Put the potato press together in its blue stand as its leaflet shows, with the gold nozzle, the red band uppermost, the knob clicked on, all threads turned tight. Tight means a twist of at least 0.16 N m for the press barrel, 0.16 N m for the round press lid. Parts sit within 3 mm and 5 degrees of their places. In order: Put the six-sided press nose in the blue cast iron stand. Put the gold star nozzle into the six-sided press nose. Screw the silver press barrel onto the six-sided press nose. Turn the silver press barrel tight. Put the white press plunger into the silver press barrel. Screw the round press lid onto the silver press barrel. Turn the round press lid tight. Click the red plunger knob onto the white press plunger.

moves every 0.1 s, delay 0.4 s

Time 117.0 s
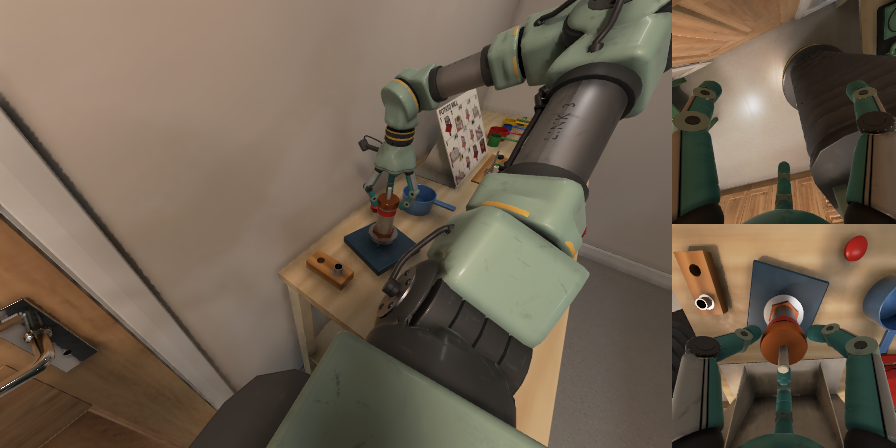C541 R531594381500600500595500531060t500462647i533519646m468519646e575507333 L424583233500600500552500585142t500582647i571459647m429459647e422475182 E441541

Rt500505500m503498500
R501499499500501500500t500502500i496498500m503498500
R501499499500504500500t500499500i501500501m503498501
R501499498500509500500m503498501
R501499498500522500500t500505499i495497499m504498499
R500498499500536500500t500513496i486492495m511494495
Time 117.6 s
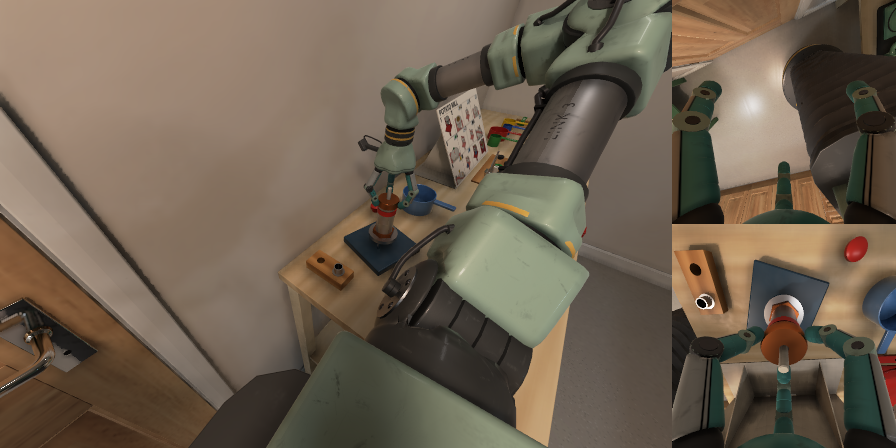C541 R531594381500600500595500532053t500466647i530518646m470517646e575507333 L424583233500600500552500585142t500582647i571459647m429459647e422475182 E441541

R500498499501551500500t500519494i479488492m517489492
R500498499501560500500t500518494i479488492m518488492
R501498498501565500500e497497500
R501498498500567500500
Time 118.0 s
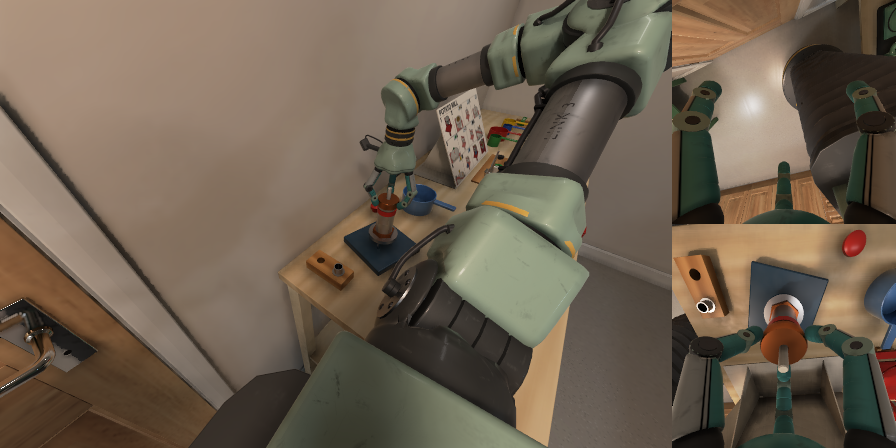C541 R532595381500600500597500523052t500465647i531517647m472516647e575507333 L424583233500600500552500585142t500582647i571459647m429459647e422475182 E441541

R501498499500567500500
R501498499500567500500i481487491
R500498499500567500500
R500498498500567500500
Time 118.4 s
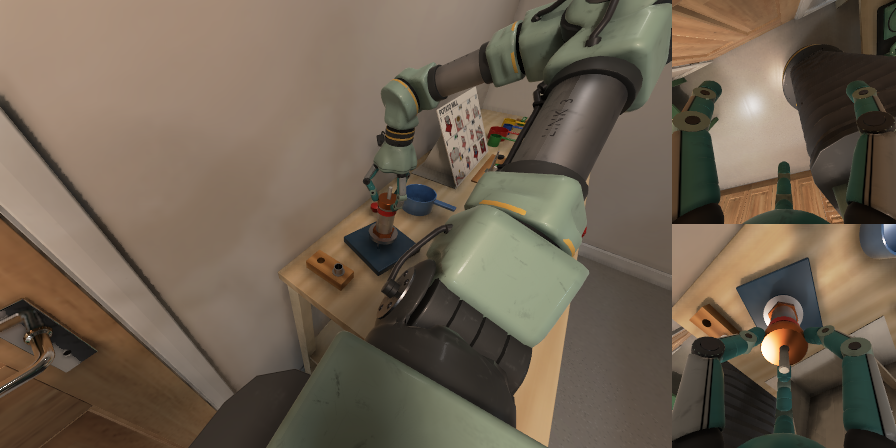C541 R531595381500600500593500463048t500467646i528517646m474516646e574505333 L424583233500600500552500585142t500582647i571459647m429459647e422475182 E441541

R500498498501567500500
R501498498501567500500
R501498498500567500500
R501498499500566500500i482486492
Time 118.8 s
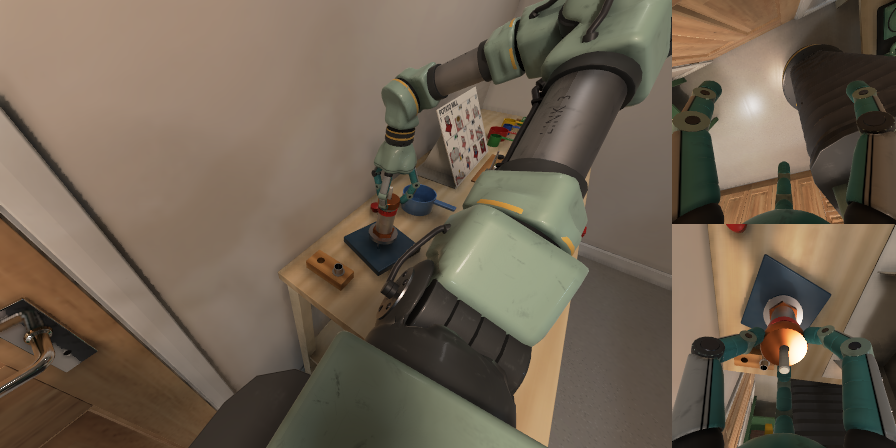C541 R532595381500600499543499410048t500467646i528517646m473515646e572504333 L424583233500600500552500585142t500582647i571459647m429459647e422475182 E441541

R500498499500557500500
R500498499500546500500
R500498498500535500500
R501498498500528500500
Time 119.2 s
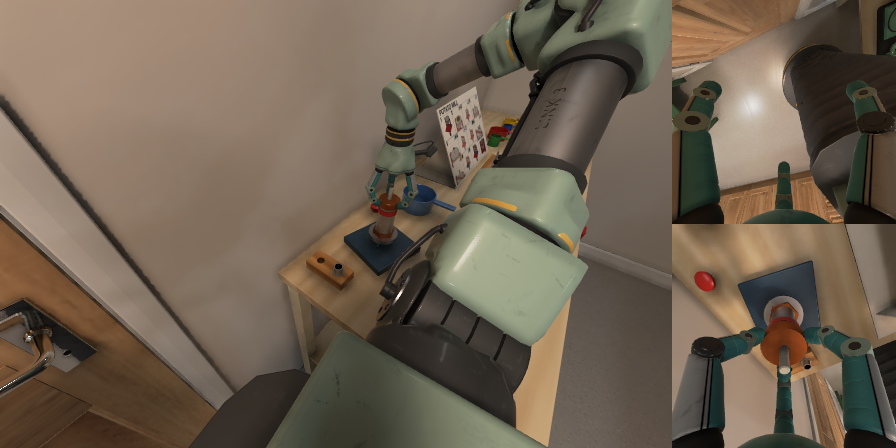C541 R532595381500600500470500404048t500467646i528517646m474515646e569500332 L424583233500600500552500585142t500582647i571459647m429459647e422475182 E441541

R501498498500525500500
R501498498500524500500
R500498498500523500500
R500498498500523499500i482486492m516488492e495498501
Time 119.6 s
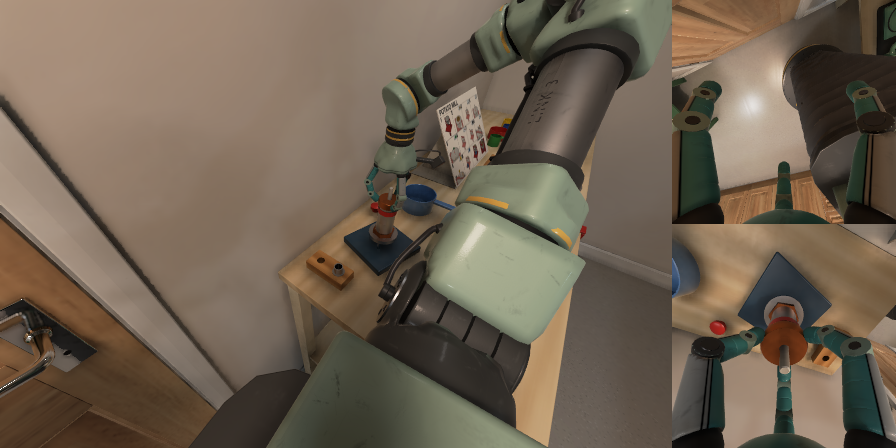C541 R531595381499600500423499436048t500467646i529516646m474515646e566498332 L424583233500600500552500585142t500582647i571459647m429459647e422475182 E441541

R500498498500523499500
R501498499500523500500
R501498499500523500500
R501498499500523500500
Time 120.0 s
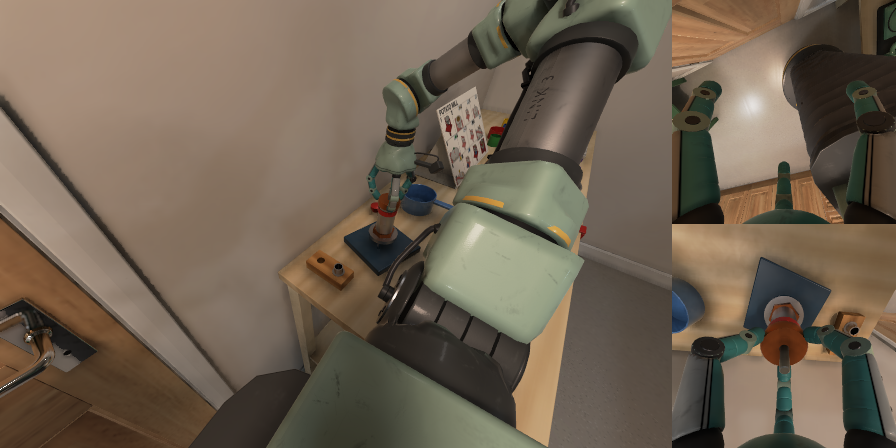C541 R532595381499600500409499460048t500467646i529516646m474515646e564496332 L424583233500600500552500585142t500582647i571459647m429459647e422475182 E441541

R500498498500524500500
R500498498500523500500i480488492m514486493
R500498498500519500500
R500498498500514500500
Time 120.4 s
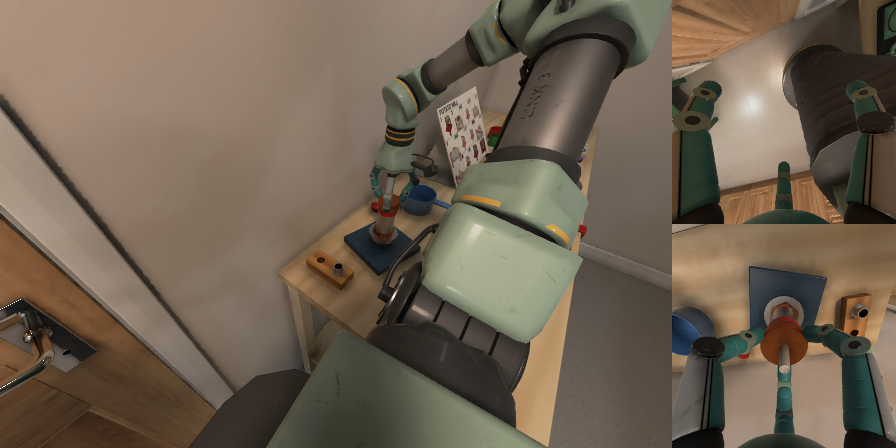C541 R532595381500600500401500484048t500467646i530515646m475516645e563495332 L425583233500600500552500585142t500582647i571459647m429459647e422475182 E441541

R500498498501510500500i479489492m512485494
R500498498500509500500
R501498498500509500500
R500498499500499500500
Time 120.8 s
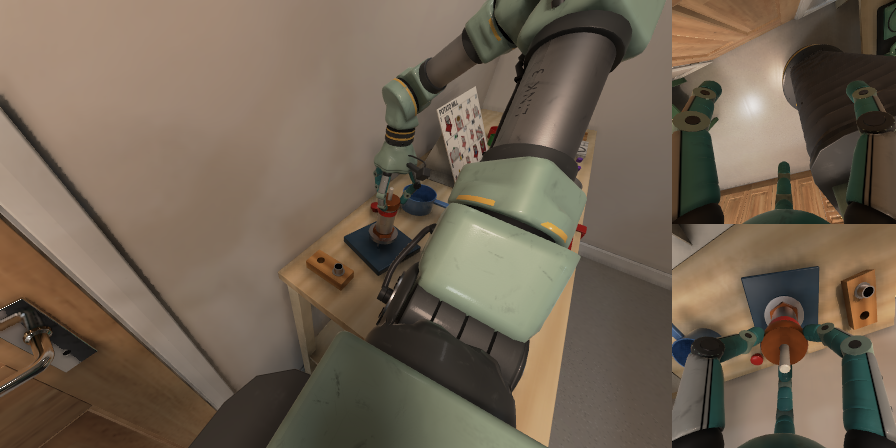C541 R532595381500600500400500509048t500467646i531514646m476516645e561494332 L424583233500600500552500585142t500582647i571459647m429459647e422475182 E441541

Ri478490492m512484493
hold
hold
hold
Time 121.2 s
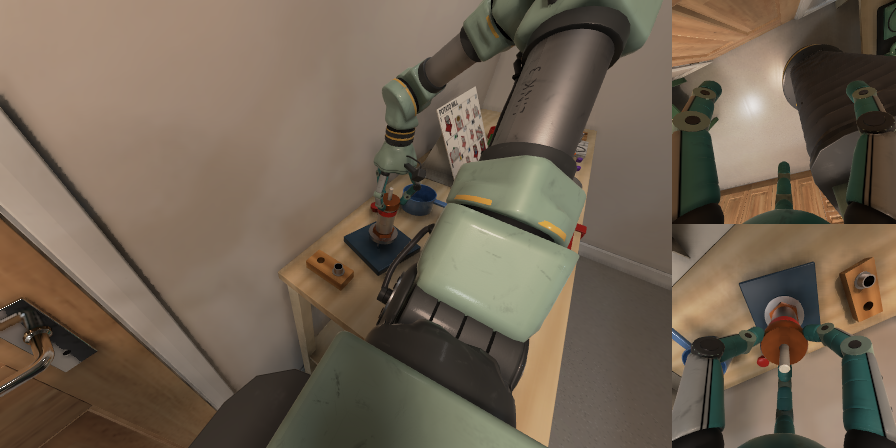C541 R531595381500600500402500519048t500467647i531514646m475516645e560493332 L424583233500600500552500585142t500582647i571459647m429459647e422475182 E441541

R501498499500503500500
R501498499500505500500
R501498498500507500500
R500498498500508500500
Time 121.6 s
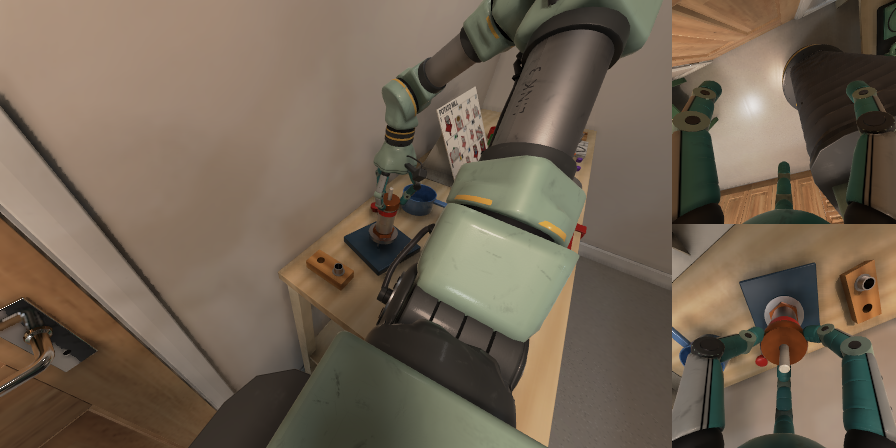C541 R531595381500600500401500515048t500467647i530515646m475515645e560493332 L424583233500600500552500585142t500582647i571459647m429459647e422475182 E441541

R500498498500509500500
R500498498500499500500m511483494
hold
Ri477492491m509482493
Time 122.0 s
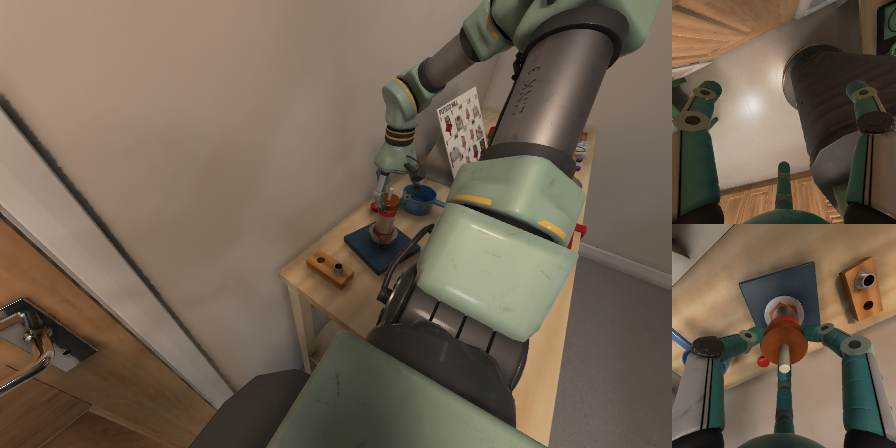C541 R532595381500600500402500519048t500467647i531515646m475515645e560493332 L424583233500600500552500585142t500582647i571459647m429459647e422475182 E441541

hold
hold
R501498499500502500500t501515495i483492494m511489495
Rt500506498i493497498m504495498
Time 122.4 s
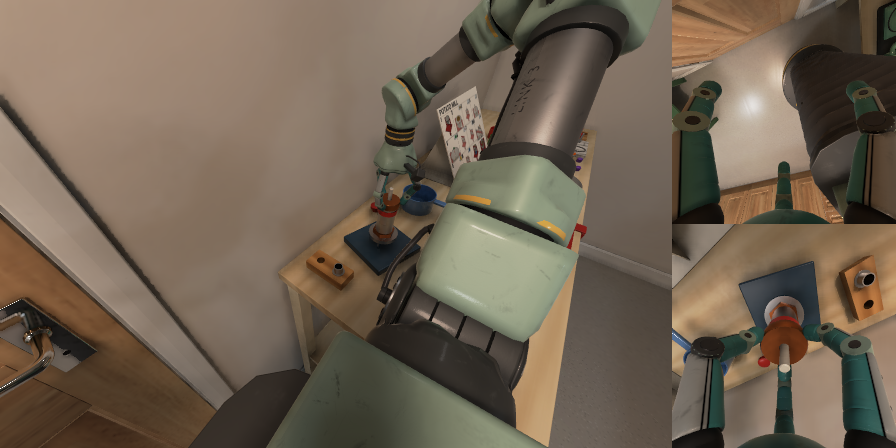C541 R531594381500600500402500519048t500467647i531514647m475515646e559493332 L424583233500600500552500585142t500582647i571459647m429459647e422475182 E441541

Rt500499500i501500500m499500500
R501496499t500498500i501501500m498500500
R501487498501501500500t500497500i502502500m497501500
R500475499504501500500t500497500i502502500m497501500
R500457503511503499500m497501500e508484474
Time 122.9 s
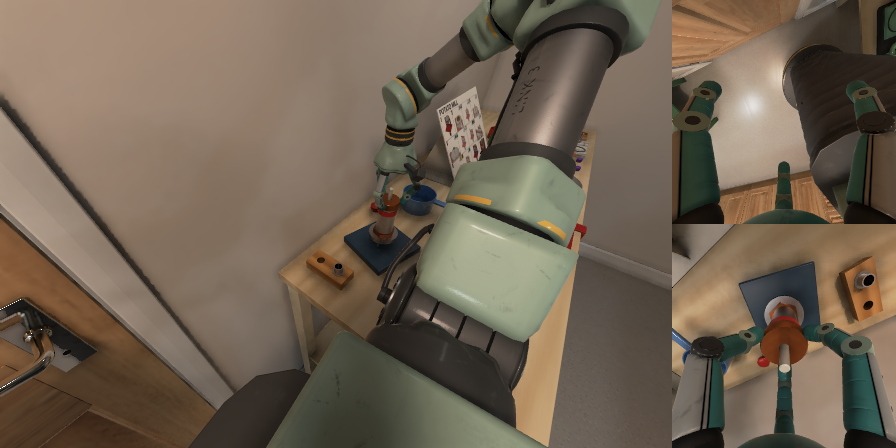C541 R532594381500600500402500519050t500466647i531515646m475516645e559493332 L425583233500600500552500585142t500582647i571459647m429459647e422475182 E441541

R500444509518506498500i501501500m496501500e516485467
R502443524522510499500i500501500m497502501e523495474
R504454540523512500500i499502500m497502501e523508491
R505479557521514502500e520525515
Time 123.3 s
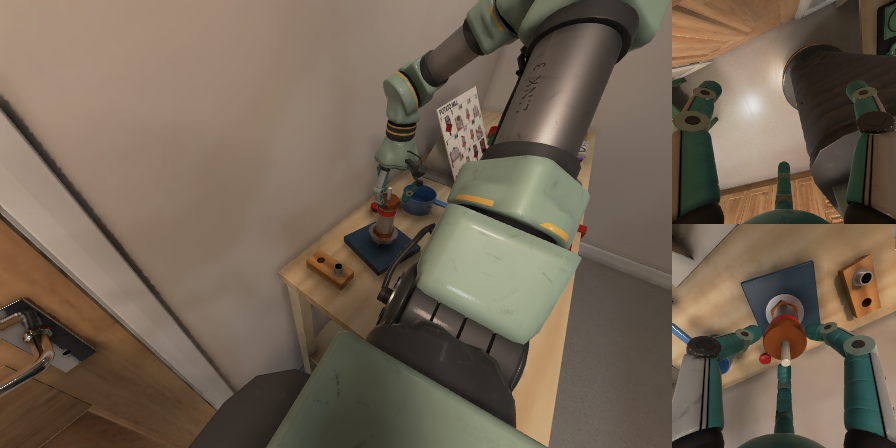C541 R532590381500600502402500520056t500462647i534517647m471517646e559491330 L425583233500600500552500585142t500582647i571459647m429459647e422475182 E441541

R505504566518515504500e511533533
R505529566512516505500e502539543
R505546560507516507500e492539547
R504559550501516508500
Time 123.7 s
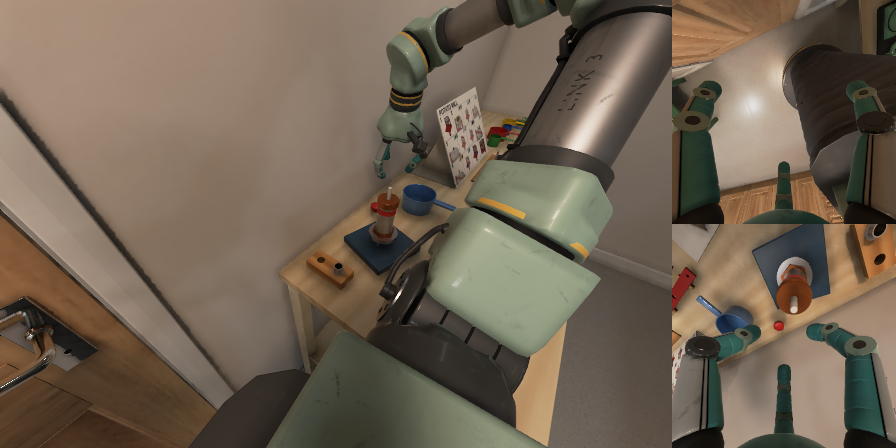C541 R532574391503597525405495530060t500462647i533518647m468519647e566489322 L425583233500600500552500585142t500582647i571459647m429459647e422475183 E441541

R504567541495516509500
R504572532488515508500
R503573525484514508500
R502568516482511507500
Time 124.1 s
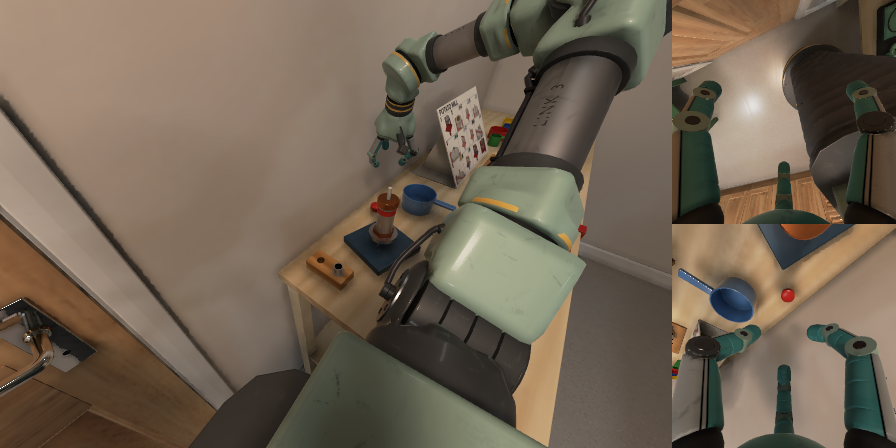C541 R533582412502593536412485545060t500462647i533519647m467519647e568500333 L424583233500600500552500585142t500582647i571459647m429459647e422475182 E441541

R501558509483508506500
R502544503486505504500
R502531500491503502500
R502517499495502501500
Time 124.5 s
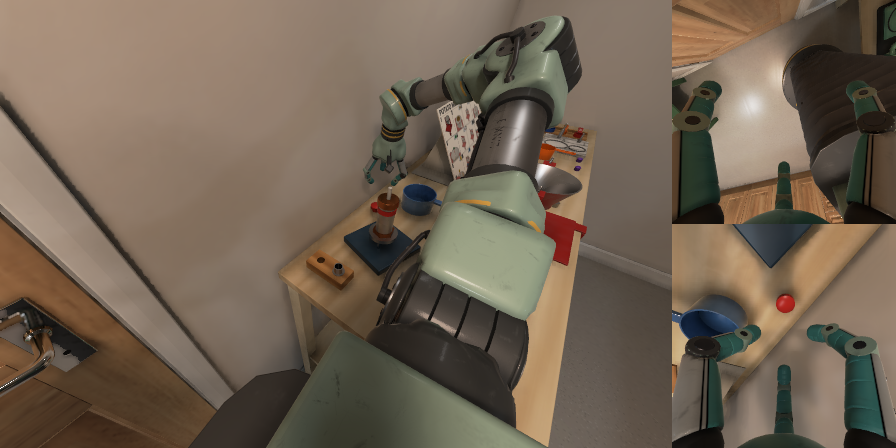C541 R534606423499597523422484561060t500462647i533519647m467519647e564518348 L424583233500600500552500585142t500582647i571459647m429459647e422475182 E441541

hold
hold
hold
R500498498
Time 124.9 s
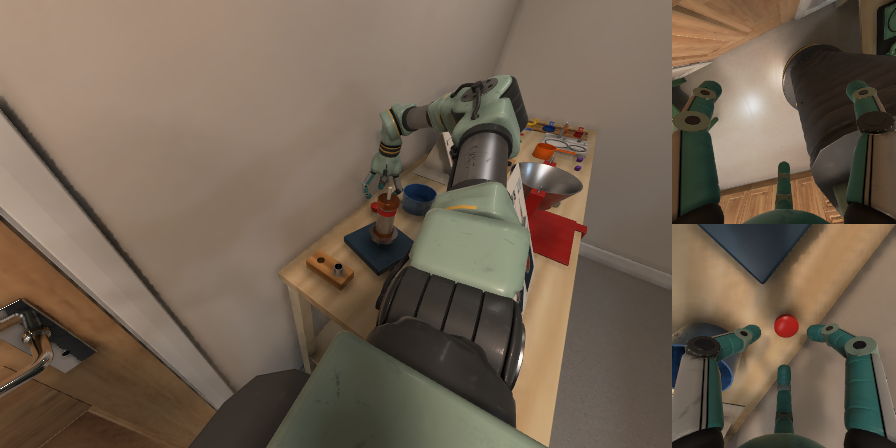C541 R535621424496600508427491567060t500462647i533519647m467519647e561536356 L424583232500600500552500585142t500582647i571459647m429459647e422475181 E441541

hold
hold
hold
R500497497
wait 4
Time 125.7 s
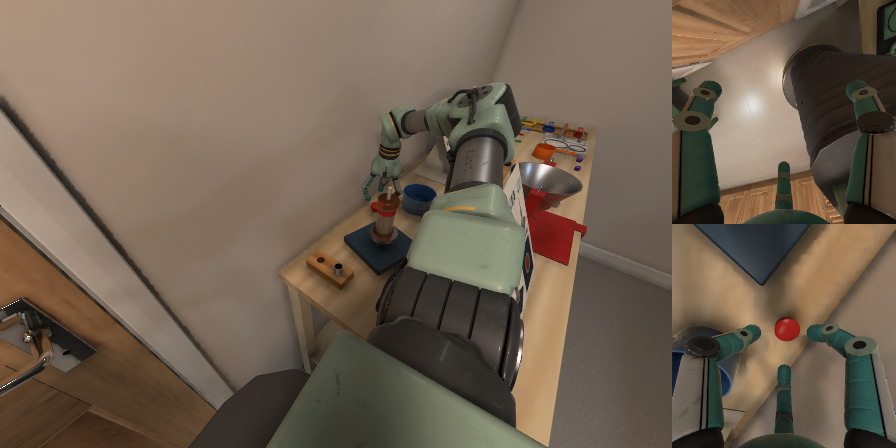C541 R535622424495600507427492568060t500462647i533519647m467519647e560538358 L424583232500600500552500585142t500582647i571459647m429459647e422475181 E441541

R499505498t500502500i498499500m502499500
R497512499t500507499i491495498m509495498
R496520499t500502499i497499499m502498499
R496523499t500508498i490494497m510494497
R498522498t500500501i502501501m498501501
R499518498
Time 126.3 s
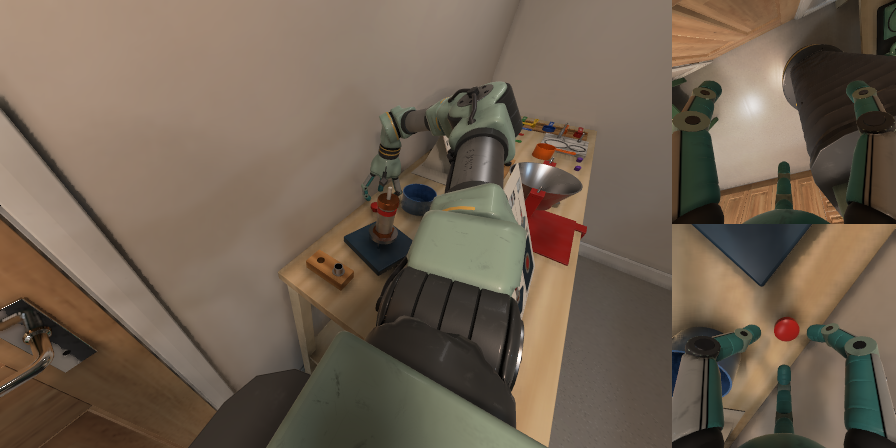C541 R534622424495600507427492568060t500462647i533519647m467519647e560538358 L424583232500600500552500585142t500582647i571459647m429459647e422475182 E441541

hold
R501504498t500499500
hold
hold
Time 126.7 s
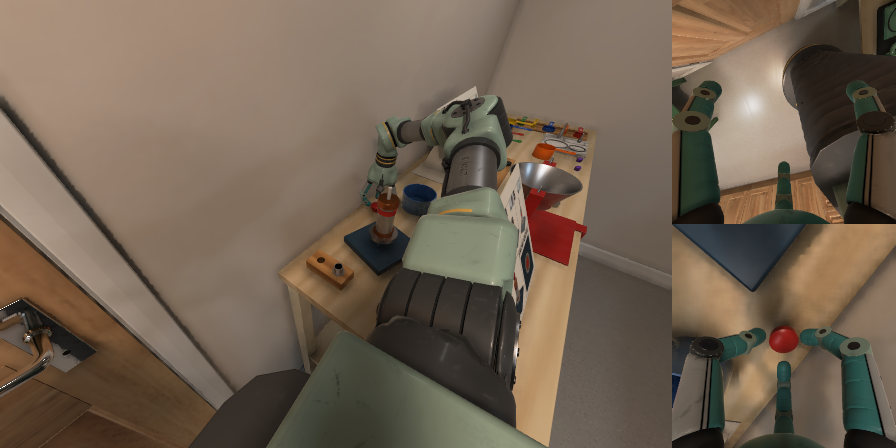C541 R533630424495600507427492568044t500469645i525515645m475515645e559544359 L424583232500600500552500585142t500582647i571459647m429459647e422475181 E441541

hold
Rt500504500i497498500m504498500
Rt500505500i496498500
Rt500505500i496498500m504498500
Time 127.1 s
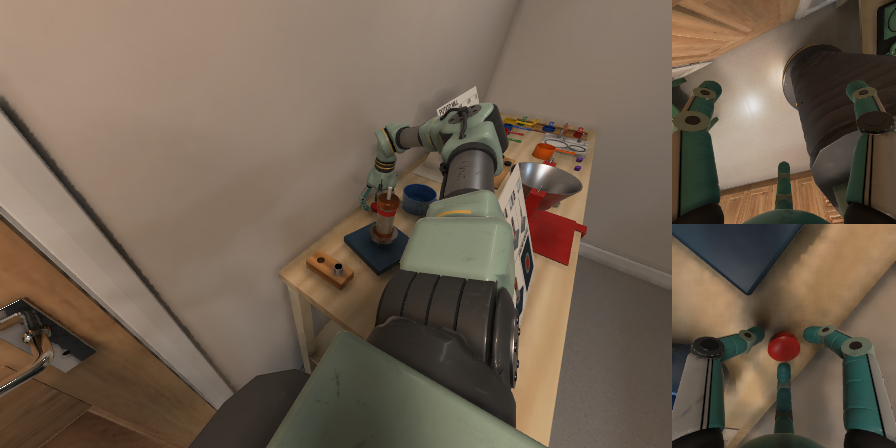C541 R533633424495600507427492568052t500466647i529517646m471517647e559546359 L424583232500600500552500585142t500582647i571459647m429459647e422475181 E441541

Rt500505500i496498500m504497500
Rt500505500i496498500m504497500
Rt500505500i496498500m504498500
Rt500505500i496497500m504498500
Rt500505500i496497500m504498500
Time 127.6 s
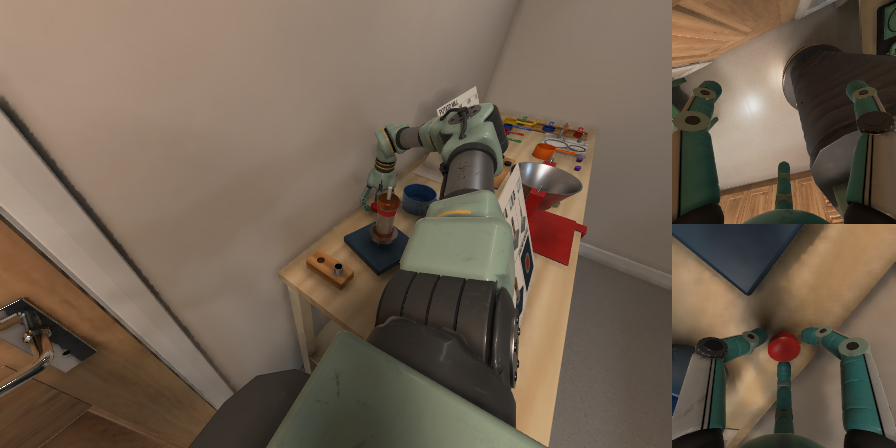C541 R533633424495600507427492568044t500471647i526515646m474515647e559546359 L424583232500600500552500585142t500582647i571459647m429459647e422475181 E441541

Rt500504498i495497498m506497498
Rt500514494i482490491m518489491
Rt500523487i471483481m529483481
Rt500526486i469482479m532481478
